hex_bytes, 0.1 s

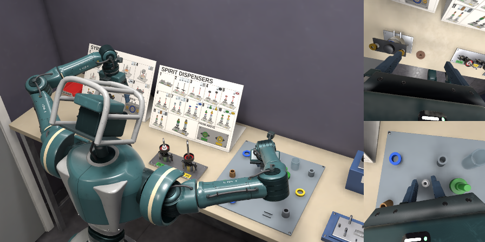R 245 1252 1257, 9 87 49, 98 0 -17, 34. L -361 1054 1522, 0 100 0, 85 0 -53, 110. Base. Camera 2175, -5 62 78, 100 7 0

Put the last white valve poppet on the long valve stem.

7E87FE821800800800B08800800800800800800000800800800
